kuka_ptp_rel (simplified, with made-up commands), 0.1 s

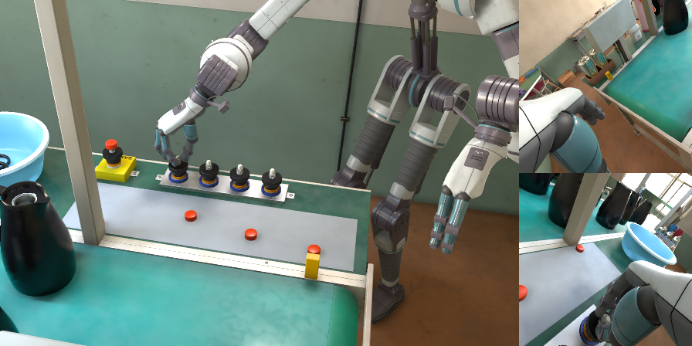R joints 45 32 -39 108 8 -92 66, 691 -190 82, -1 1 -100, 90 -44 -1, 8, tips 21 42 153, 34 69 155, 9 72 155. L joints 14 39 27 128 34 -96 21, 517 522 251, 0 0 -100, -94 -34 0, 119, tips 21 14 152, 30 -130 154, 6 -130 154. Torso joints 513. Base. Camera 1368 933 992, -53 -61 -59, -77 64 3

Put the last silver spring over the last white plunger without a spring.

R: PTP_REL {A1 -0.11, A2 -0.03, A3 -0.04, A4 -0.11, A5 -0.11, A6 0.16, A7 0.04}
R: GRIP(8.1)
R: SET_thumb({thumb_x 0.0, thumb_y -2.0, thumb_z 0.0})
R: SET_index({index_x 0.0, index_y 2.0, index_z -0.1})
R: SET_middle({middle_x 0.0, middle_y 2.0, middle_z 0.0})
